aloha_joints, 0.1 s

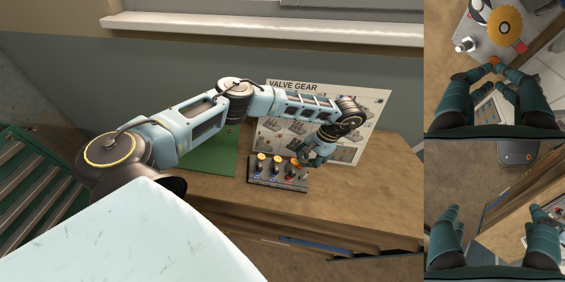R joints -5 135 23 118 -44 81 125, 376 -264 304, 0 0 -100, 0 100 0, 112, tips 19 -66 131, 19 66 131, -19 66 131, -19 -66 131. L joints 85 15 -94 61 -92 83 126, 573 82 73, 0 0 -100, 18 98 0, 2, tips 19 9 131, 19 -10 131, -19 -9 131, -19 9 131. Torso joints 687. Base. Head 51 50. Camera 102 59 563, 40 50 -77, 78 -63 0
[1.485, 0.264, -1.635, 1.059, -1.600, 1.454, 2.195, 0.02, 0.019, 0.009, 0.131, 0.019, -0.010, 0.131, -0.019, -0.009, 0.131, -0.019, 0.009, 0.131, -0.086, 2.359, 0.393, 2.055, -0.763, 1.408, 2.184, 1.00, 0.019, -0.066, 0.131, 0.019, 0.066, 0.131, -0.019, 0.066, 0.131, -0.019, -0.066, 0.131, 0.687, 0.000, 0.000, 0.000, 0.889, 0.875]

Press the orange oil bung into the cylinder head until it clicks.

[1.485, 0.263, -1.635, 1.059, -1.600, 1.454, 2.194, 0.00, 0.019, 0.005, 0.131, 0.019, -0.005, 0.131, -0.019, -0.004, 0.131, -0.019, 0.004, 0.131, -0.086, 2.359, 0.393, 2.055, -0.763, 1.408, 2.184, 1.00, 0.019, -0.066, 0.131, 0.019, 0.066, 0.131, -0.019, 0.066, 0.131, -0.019, -0.066, 0.131, 0.687, 0.000, 0.000, 0.000, 0.888, 0.875]
